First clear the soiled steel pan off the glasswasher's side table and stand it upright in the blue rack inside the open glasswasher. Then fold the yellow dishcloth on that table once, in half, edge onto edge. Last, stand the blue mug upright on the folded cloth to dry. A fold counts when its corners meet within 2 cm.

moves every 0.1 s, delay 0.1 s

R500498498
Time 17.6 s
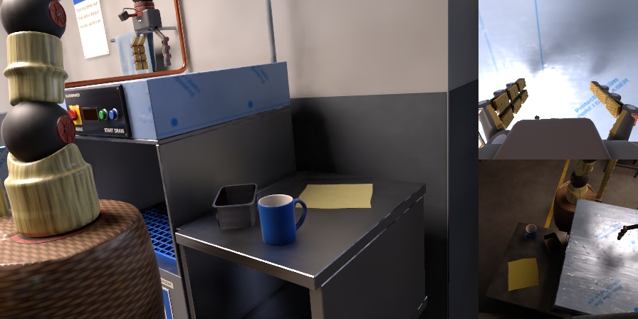C513 R432494588500600500574500433132e411417484

R502497495501499500500
R506496491502498500500
R512492483503495500500
R519488475505493499500
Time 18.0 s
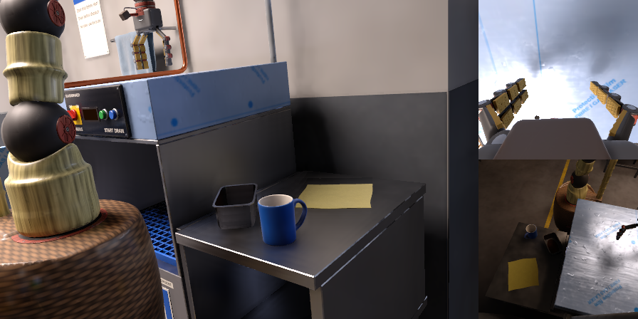C513 R435493586500600502576501435132e411416480

R528485465507490499500
R535483457509487499500
R539483452511486500500
R540485450511487501500
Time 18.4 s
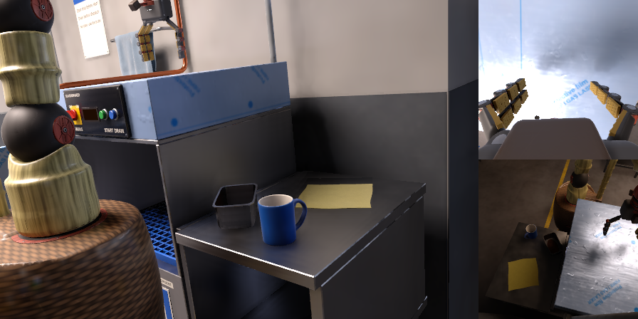C513 R448487570499599515586508450132e410410461

R540488450511488501500
R540490450511488501500
R539493449510489501500
R539496448510490501500
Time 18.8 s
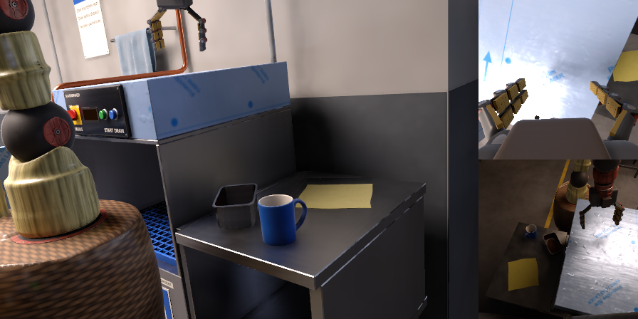C513 R465483549493595530593517468132e406408445

R538502448511491501500
R537507447511491500500
R535514447511493499500
R532521447511494499500
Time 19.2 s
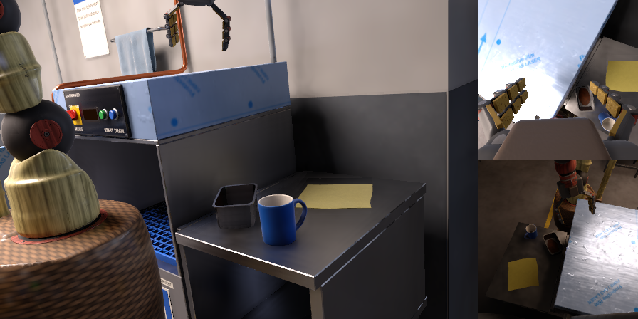C513 R480486528487589545596523483132e402409440

R527531450511496497500
R522539453511497495500
R515546458511498493500
R508551462511500491500
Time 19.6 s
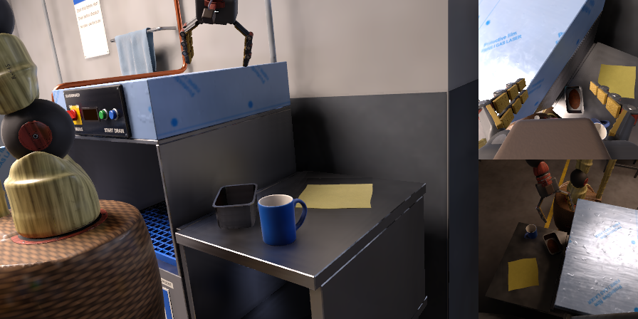C513 R490504507490579561598518493132e403410440

R502554469510501490500
R497555474509502489500
R495551480508503490500
R493544485507503491500
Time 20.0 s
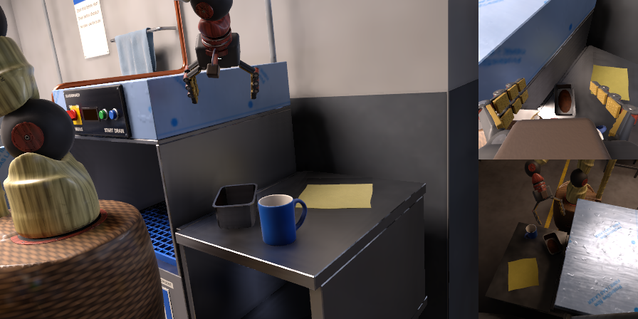C513 R490525497502570571600505492132e405413440

R493533490505502493500
R494522493503502495500
R497511496
hold
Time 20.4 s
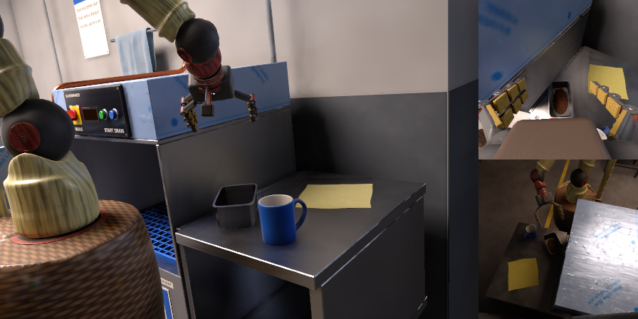C513 R488534495507566574599500490132e407416440

hold
hold
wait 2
R498497499
hold
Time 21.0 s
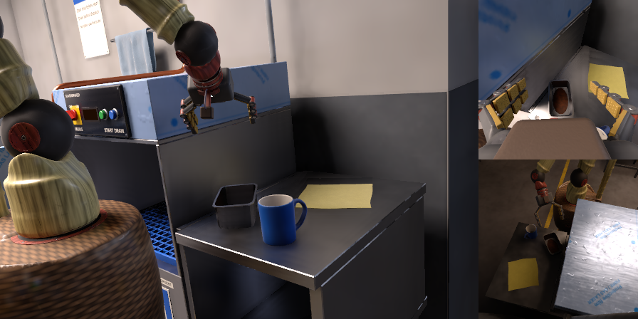C513 R488534495507567574599500490132e406416440

hold
hold
hold
R500500499
R499505499e503505500
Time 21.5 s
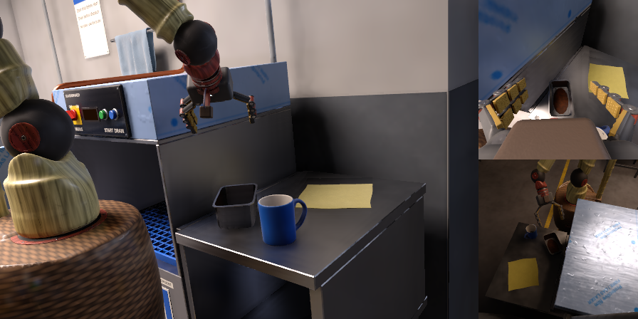C513 R488534495507567574599500490132e406416440

R499511499e503512500
R499518499e504517500
R499521499e506518500
R499519499e505517500
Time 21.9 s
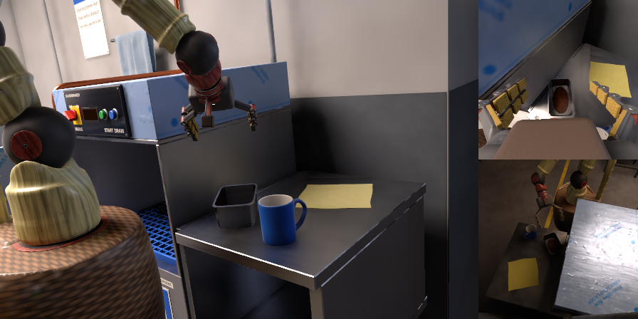C513 R488541495507567574600500490132e408421440

R499516499e502516500
R499514499e501516500
R499514499e501516500
R499513499e501516500
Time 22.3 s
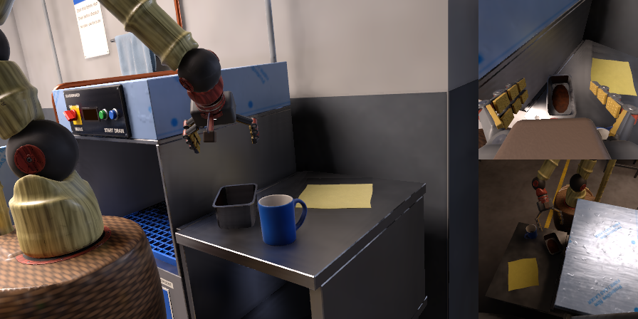C513 R488548495507567574599500490132e408428440

R499513499e500516500
R499515499e501516500
R499515499e501517500
R499514499e501517500
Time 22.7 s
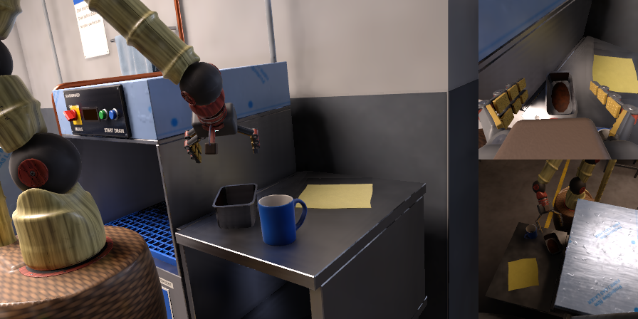C513 R488555495507567574599500490132e408434440

R500513499e501516500
R500513499e501515500
R499514500e501515500
R499514500e501515500
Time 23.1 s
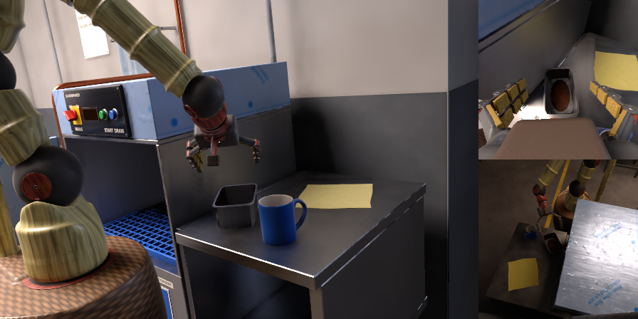C513 R488561495507567574599500490132e408441440

R499514499e502516500
R499513499e501516500
R499514499e501516500
R499514499e501516500
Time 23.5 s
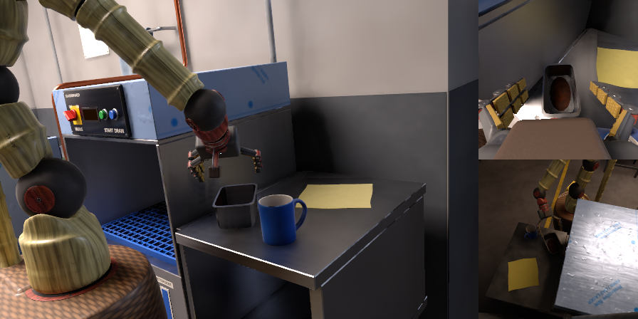C513 R488566495507567574600500490132e408447440

R499514499e501516500
R499513499e500516500
R499513499e500516500
R500514499e502516500
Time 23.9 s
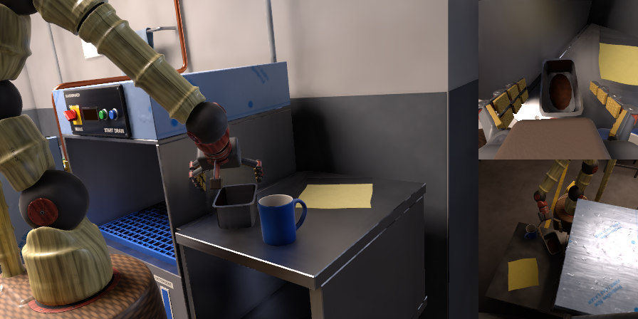C513 R488573495507567574599500490132e408453440

R500513500e501516500
R499508500e497515499
R499502499e496509499
Re498503500
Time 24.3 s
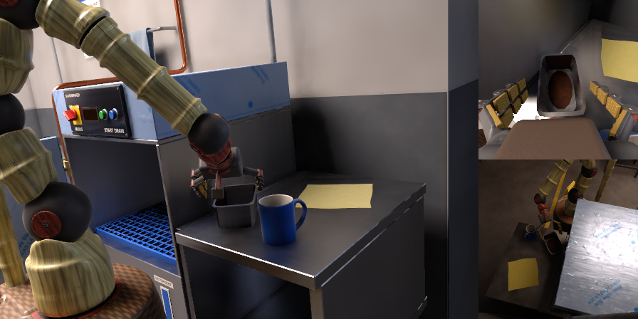C513 R488577495507567574599500490132e406459440

hold
hold
R500503500
R501508500
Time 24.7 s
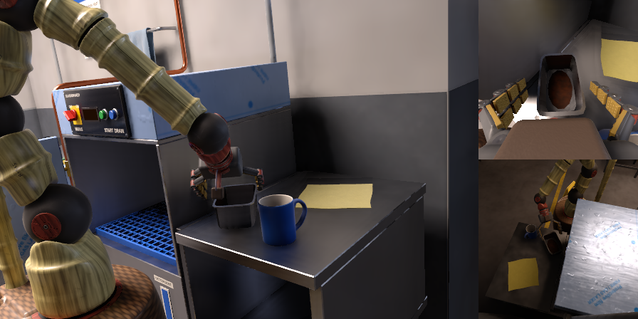C513 R488577495507567574599500490132e407459440

R502516499
R502522499
R502525499
R501524499
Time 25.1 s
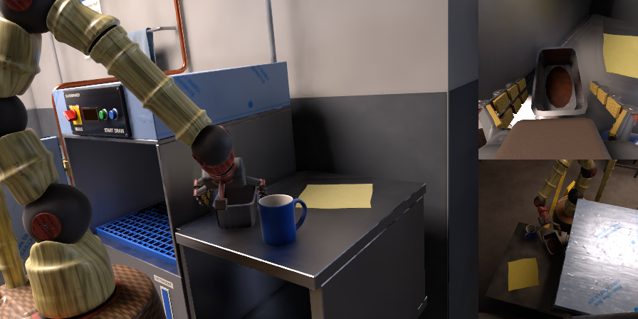C513 R489587495507567574600500490132e414461440

R500519499
R499512499
R499505499
hold
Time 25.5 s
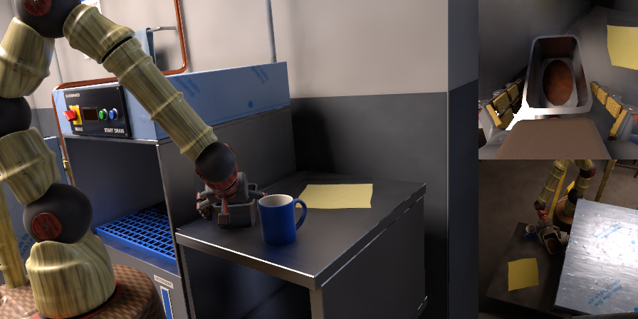C513 R489592495507567574600500490132e419463440

hold
R499498500500500500460
R499498500500500500460
R499498499500500500460
R499499499
hold
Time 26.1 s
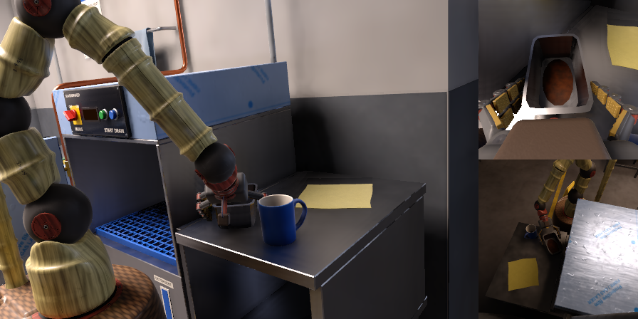C513 R489592495507567574600500490130e419463440

hold
R499498500500500500461
hold
hold
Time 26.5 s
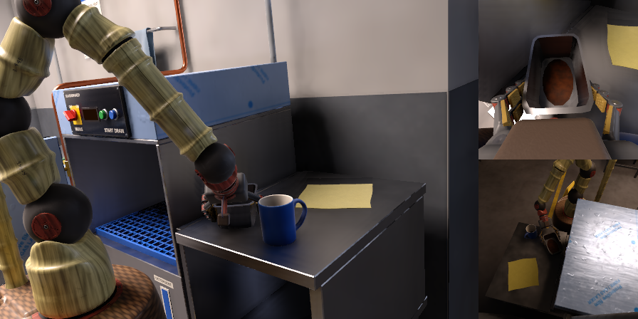C513 R489592495507567574600500490103e419463440

R500499499
hold
hold
hold
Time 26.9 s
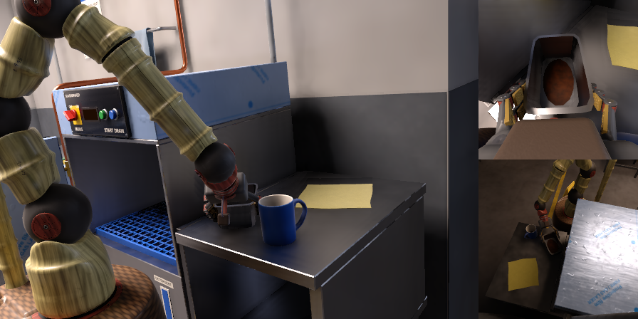C513 R489592495507567574600500490102e419463440

hold
R499494498
R499487496
R498476489
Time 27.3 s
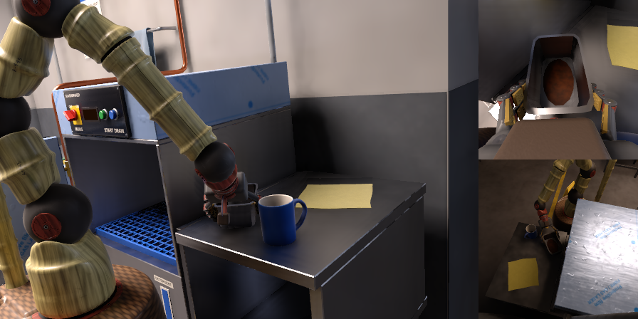C513 R489589494507567574599500490102e417463440

R496468479500499500500
R493462465500497500500
R490461455500493500500
R484465448500486500500
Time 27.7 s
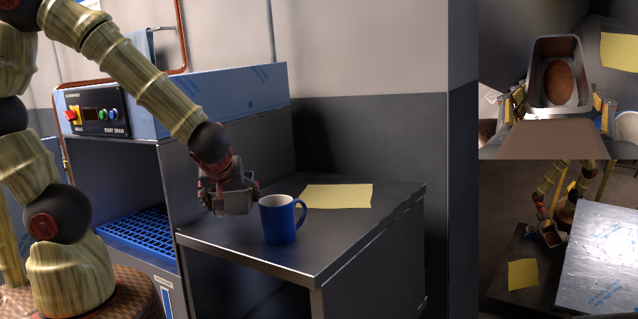C513 R486574479503567574600500496102e407459439

R478471448500479500500
R473479455500473500500
R469486465500469501500
R466491475500467501500
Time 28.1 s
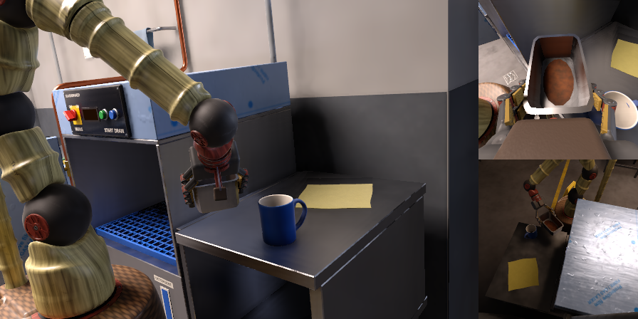C513 R477567463479567571596499528102e410458437

R464495483500467501500
R462498489500467500500
R460500494500466500500
R456502499500466500500
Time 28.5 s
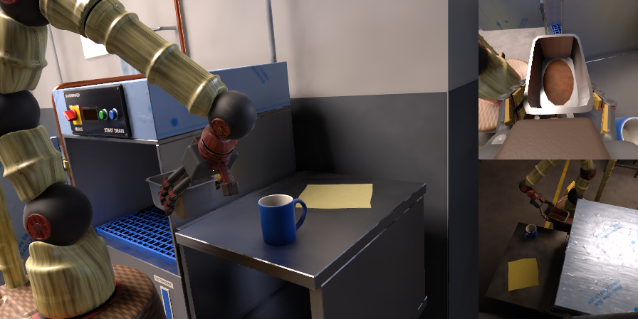C513 R462566458450568554573500568102e414458437

R451504504500467501500
R444507511501471501500
R440509518501475501500
R439511524501483500500
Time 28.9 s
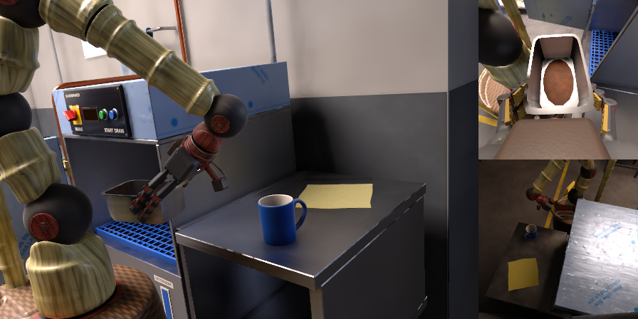C513 R438570463431567526535500594102e406458440

R441512530500490500500
R444514535501499501500
R448515539501505501500
R453516543501511501500
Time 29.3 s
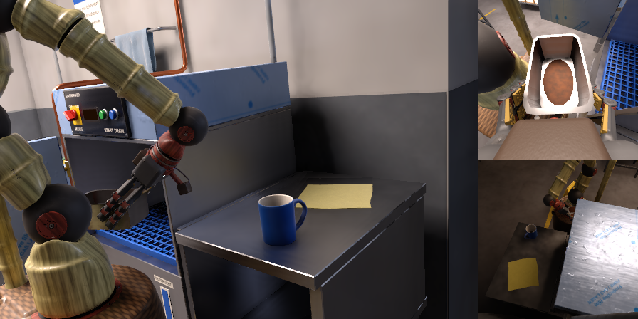C513 R418576476430568524533501594102e393459437

R457516546501514500500
R463518549502518500500e479511478
R470519550502521501500
R479521552502524501500
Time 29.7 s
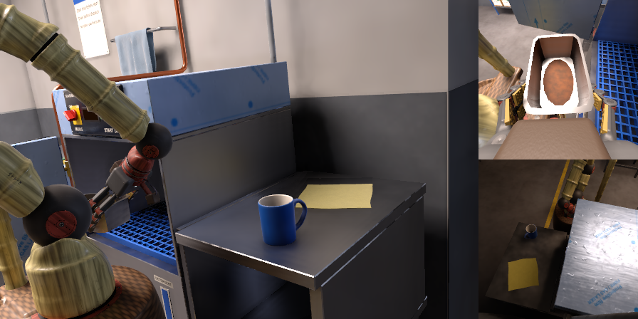C513 R402584496438568539553500585102e385462428

R487521553502526501500
R496521552501526501500
R503520548501526500500
R510519545501525500500
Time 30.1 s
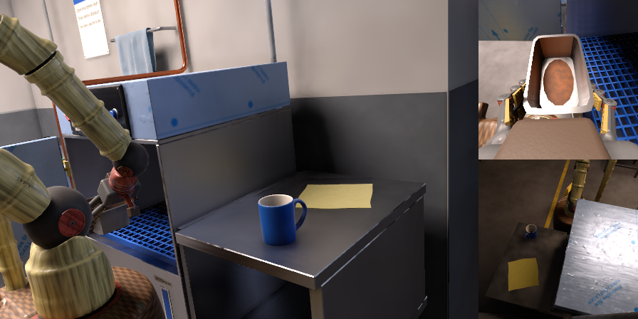C513 R399595520457567560582500558102e391465426

R515519542501525500500
R522519541501525500500
R527519540501526500500
R535519538501526500500
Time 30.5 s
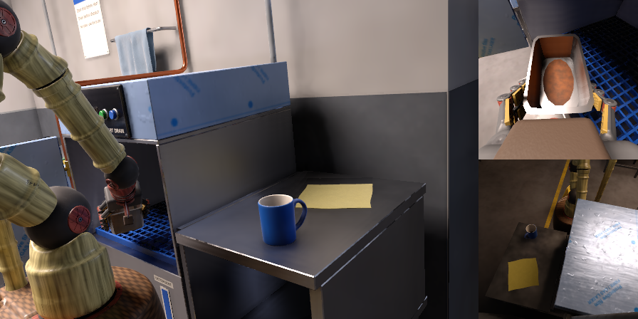C513 R406602536477567571595500531102e397473428

R541518536500525500500
R541516530500521500500
R537514523500517500500
R530513516501513499500
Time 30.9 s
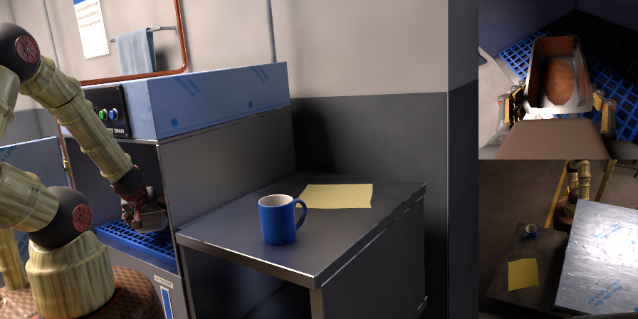C513 R421610549498567574600501502102e400484434

R523512512501509499500
R515513507
R510513504500503500500e505510513
R505512501e505506512
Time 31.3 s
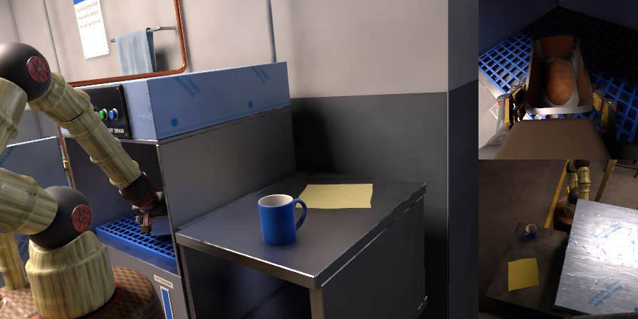C513 R428616553505567574600500494102e401491438

R502509500
hold
R500500499
R500498499
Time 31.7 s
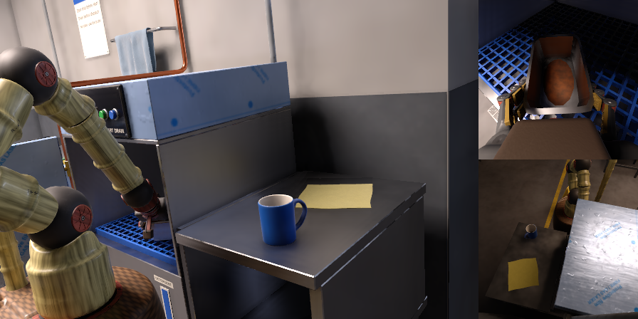C513 R428619554505567574600500493102e402492439

hold
R500498499501500500500
hold
Re501499503
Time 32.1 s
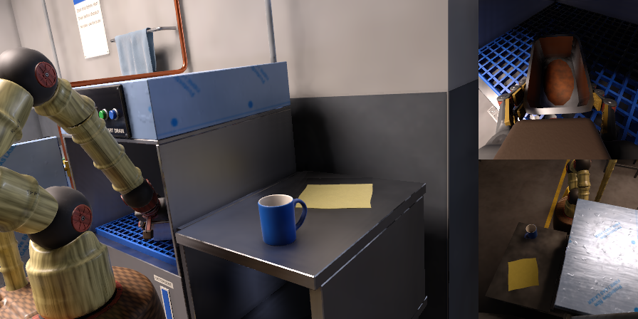C513 R428620554505567574600500493102e401493439

R501500499
R501503499e503500507
R500506498e503501508
R500498499e500500501
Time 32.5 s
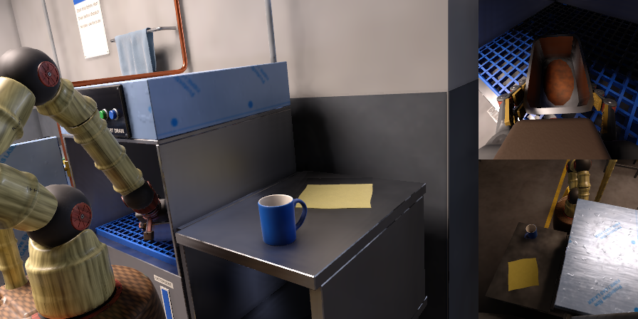C513 R429620554505567574600500493102e402492442

R500498498e499502497
hold
hold
hold
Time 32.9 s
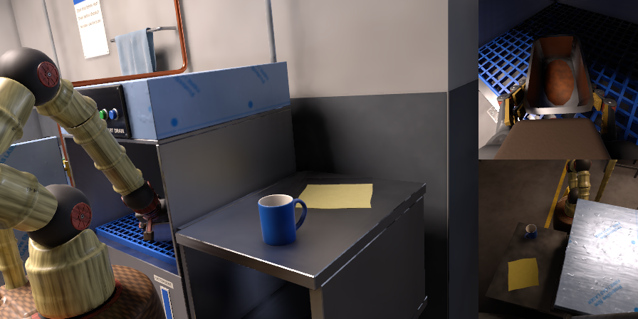C513 R429620554505567574600500493102e402493441

hold
R500498499500500500530
hold
hold
R500499498
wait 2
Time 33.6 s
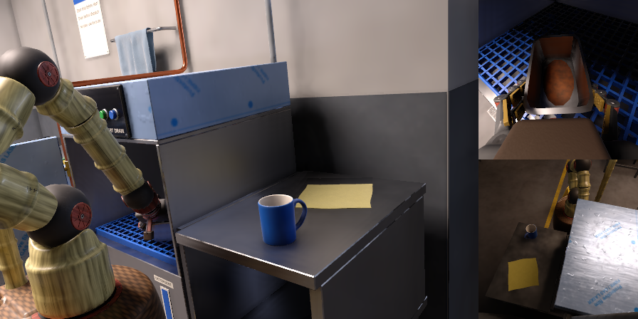C513 R429620554505567574600500493114e402493441

R500498499
hold
hold
R499496496
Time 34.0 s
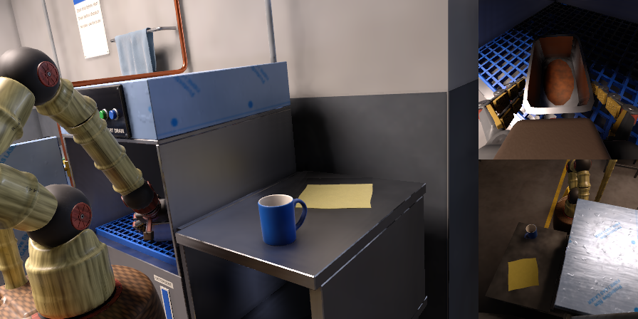C513 R429620554505567574600500493132e402493441

R499491493
R498481486
R495469479500499499500
R486463472499497498500
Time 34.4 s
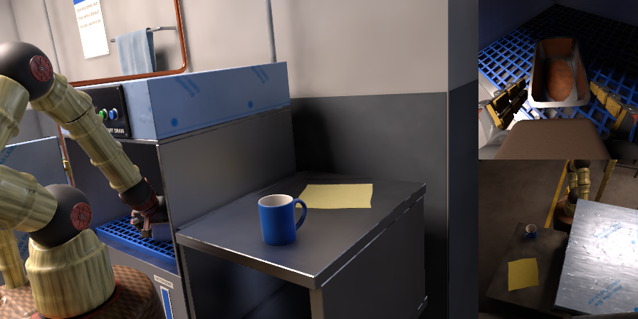C513 R428614549505567574600499493132e400487434

R474463468499495496460
R462471466499491496460
R454482465499487498460
R459491466499485504500
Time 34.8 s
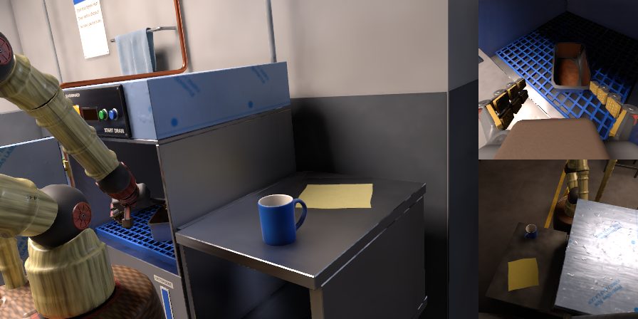C513 R412602533499567574600494507132e395481414

R470495467499485510500
R482498469499487514460
R490498471499489515460e491482533
R496497472499490515460e492493528
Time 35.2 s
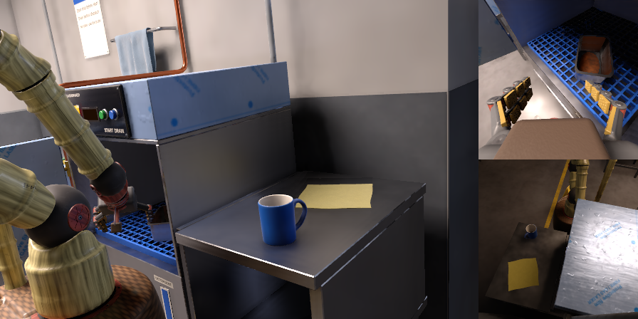C513 R406601522478566572597509522108e391469422

R499494470499491514460e494499525
R502493469499492514460e500499525
R505491467499493513460e500502521
R508490464497494513468e505501520
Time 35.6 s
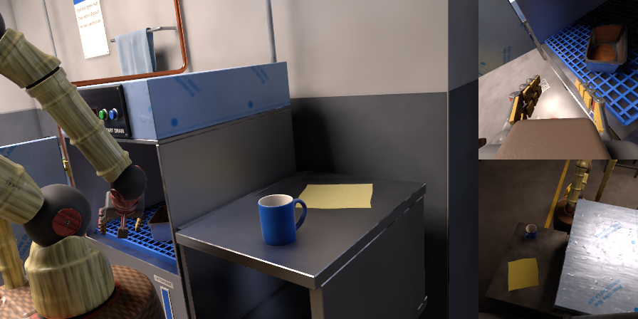C513 R406598510458561567591528532071e389469431

R513487458495496511500e505496517
R520483451491498508500
R530480448487501503500
R540479451483503498500
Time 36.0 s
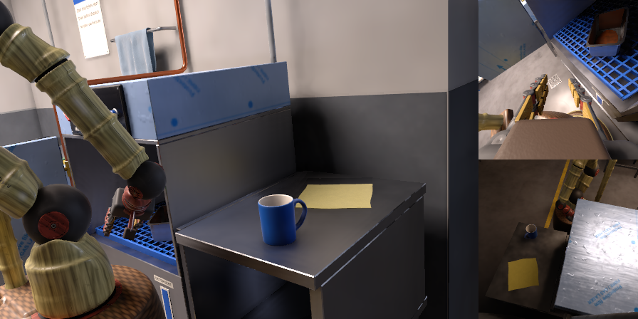C513 R415592491450562560586541530048e387466437

R550478461482503494500
R558479472484502493500
R564480484486502494500
R568482494488502496500
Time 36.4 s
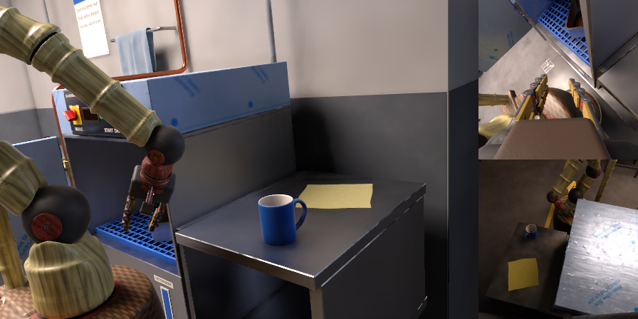C513 R437584479458578547591538517048e387462438

R569485502490502496500
R569488507492502496500
R568489511493503496500
R567491514493505495500
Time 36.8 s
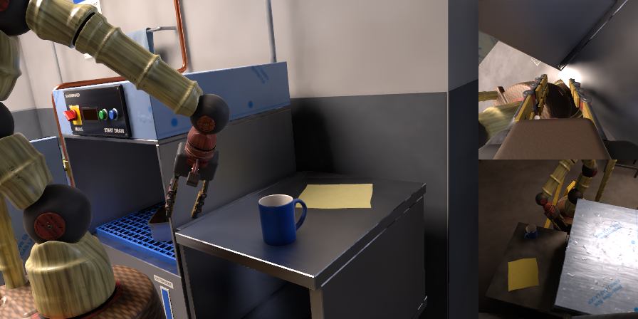C513 R465579482463585538593536510048e406460440

R567493516493506495500
R566494518493506494500
R567495519492506494500
R567496520492507493500
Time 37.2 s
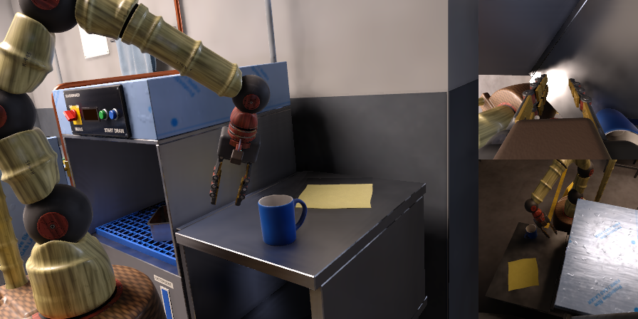C513 R492577489472591530595530499048e423461445

R566497521492508493500
R566498521492508493500
R565499522492507493500
R566501522491507492500
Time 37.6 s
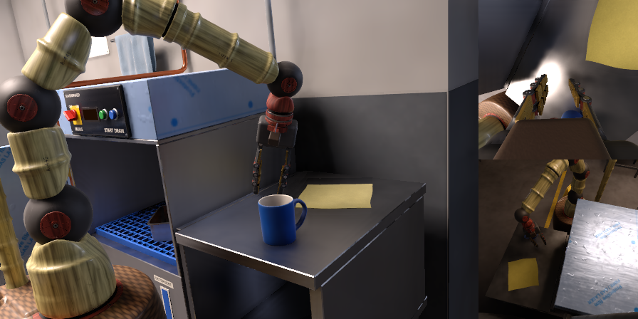C513 R519577498482596521597521487048e441466453

R565502523491507492500
R565503523491508492500
R564505523492507493500
R563508523492507493500
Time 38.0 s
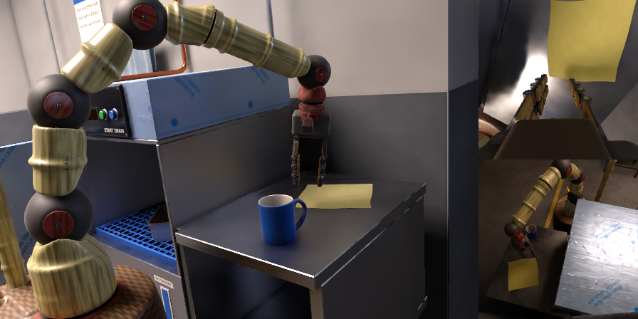C513 R545578507492599510596510475048e458475463

R556512521492506494500
R546515518493505494500
R533515514495503495500
R519512509
